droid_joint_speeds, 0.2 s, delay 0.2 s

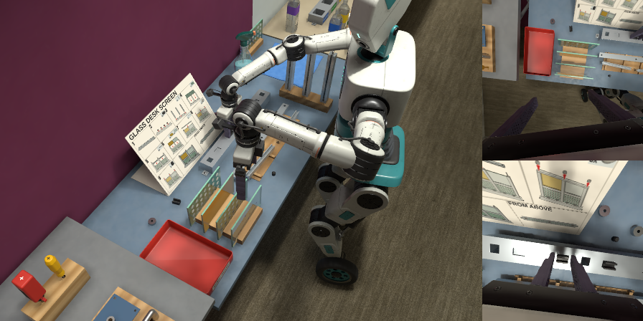R joints 76 -5 -95 41 -97 78 -118, 561 4 779, 0 -1 -100, -26 -97 1, 39. L joints -4 117 14 96 118 -97 11, 373 474 1106, 0 0 -100, 0 -100 0, 128. Torso joints 353. Base. Camera 192 1218 2108, 16 -62 -77, -97 -25 -1

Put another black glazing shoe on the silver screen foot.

[0.22, 0.12, 0.07, 0.29, 0.08, 0.21, 0.14, 0.69, 0.00, 0.00, 0.00, 0.00, 0.00, 0.00, 0.00, 0.00, 0.000, 0.000, 0.000, 0.00]
